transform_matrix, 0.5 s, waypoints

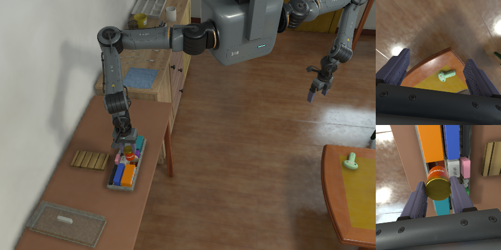R 189 -626 810, 0 -1 -100, -46 -89 0, 42. L 187 399 745, 0 0 -100, -14 99 0, 94. Base. Camera 1140 -709 1974, -63 24 -74, 38 92 -2
right matrix: 0.886 -0.463 0.001 0.189 -0.463 -0.886 -0.005 -0.626 0.003 0.004 -1.000 0.810; gripper: 0.042
left matrix: -0.990 -0.142 -0.001 0.187 -0.142 0.990 -0.001 0.399 0.002 -0.001 -1.000 0.745; gripper: 0.094
base: 0.000 0.000 0.000

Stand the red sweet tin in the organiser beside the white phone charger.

right matrix: 0.872 -0.490 -0.004 0.185 -0.490 -0.872 -0.001 -0.621 -0.003 0.003 -1.000 0.801; gripper: 0.038
left matrix: -0.990 -0.143 0.000 0.187 -0.143 0.990 -0.002 0.399 0.001 -0.002 -1.000 0.746
